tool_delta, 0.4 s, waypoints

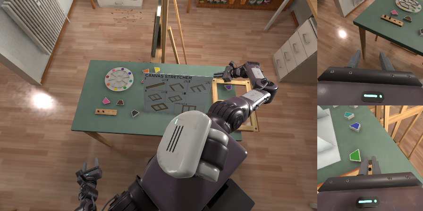R 417 1013 683, -70 65 31, 40 0 92, 9. L -380 970 73, -30 61 73, 93 0 38, 52. Base. Camera 1089, 0 92 40, 100 0 0

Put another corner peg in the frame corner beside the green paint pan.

R474494508500500500491 L500500500500500500500 B500500500
